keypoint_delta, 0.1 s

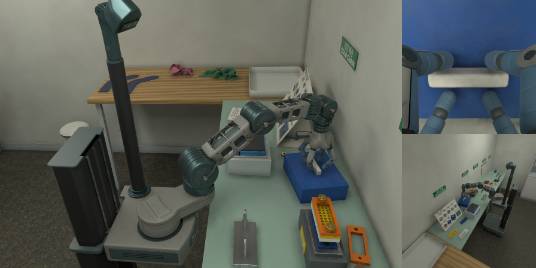R 429 836 1116, 0 100 0, 66 0 76, 58, tips 0 -38 157, 39 0 157, 0 38 158, -38 0 158. Base. Camera 1789, -3 52 86, 100 5 0

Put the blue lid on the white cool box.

R499507499505501504499500497t500501500i500500500m500499500r500500500 B500500500
